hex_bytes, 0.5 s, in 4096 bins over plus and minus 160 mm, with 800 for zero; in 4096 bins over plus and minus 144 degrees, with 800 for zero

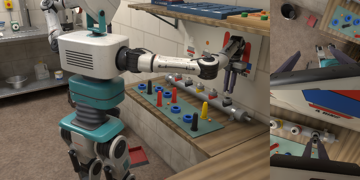R 491 573 1232, -1 100 0, 62 0 -79, 20. L -218 393 1568, 0 100 0, 85 0 -53, 128. Base. Camera 718, 0 42 91, 100 1 0

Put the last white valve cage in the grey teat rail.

8517F5800800800800E1A800800800800800800000800800800
